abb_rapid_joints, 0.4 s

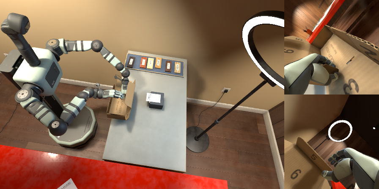R joints 95 36 87 116 33 69 -52, 594 -55 1120, 69 13 -71, 71 4 70, 30, tips 12 18 105, 18 61 105, 3 61 105, -10 61 102. L joints 95 19 43 59 8 -42 -101, 588 97 873, 2 -4 -100, -11 99 -4, 16, tips 13 -30 103, 18 -56 104, 4 -61 104, -10 -56 102. Torso joints 770. Base. Camera 756 -631 2179, -1 50 -86, 99 14 7
T_ROB_R: MoveAbsJ [95.0,36.3,86.9,116.3,33.0,69.1,-52.1], vmax, fine, tool0;
T_ROB_R: g_MoveTo 30.0;
T_ROB_R: Set_thumb [12.2,18.4,104.7];
T_ROB_R: Set_index [17.5,61.3,105.2];
T_ROB_R: Set_middle [3.3,60.6,105.3];
T_ROB_R: Set_ring [-10.3,61.2,101.9];
T_ROB_L: MoveAbsJ [94.9,19.1,43.3,59.2,7.5,-41.7,-101.2], vmax, fine, tool0;
T_ROB_L: g_MoveTo 15.7;
T_ROB_L: Set_thumb [13.1,-30.0,102.6];
T_ROB_L: Set_index [17.7,-56.0,104.1];
T_ROB_L: Set_middle [3.9,-60.5,104.4];
T_ROB_L: Set_ring [-10.4,-56.5,102.3];
Set_torso [769.9];
Set_base [0.0,0.0,0.0];

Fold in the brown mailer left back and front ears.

T_ROB_R: MoveAbsJ [89.7,55.5,95.2,120.2,34.7,47.3,-41.6], vmax, fine, tool0;
T_ROB_R: g_MoveTo 60.7;
T_ROB_R: Set_thumb [12.2,1.6,104.8];
T_ROB_R: Set_index [17.6,77.1,105.3];
T_ROB_R: Set_middle [3.3,76.9,105.4];
T_ROB_R: Set_ring [-10.4,77.6,102.0];
T_ROB_L: MoveAbsJ [92.9,18.2,42.7,57.1,7.5,-42.2,-101.7], vmax, fine, tool0;
T_ROB_L: g_MoveTo 19.6;
T_ROB_L: Set_thumb [13.2,-27.6,103.5];
T_ROB_L: Set_index [17.6,-57.8,105.0];
T_ROB_L: Set_middle [3.5,-61.7,105.2];
T_ROB_L: Set_ring [-11.1,-57.1,102.3];
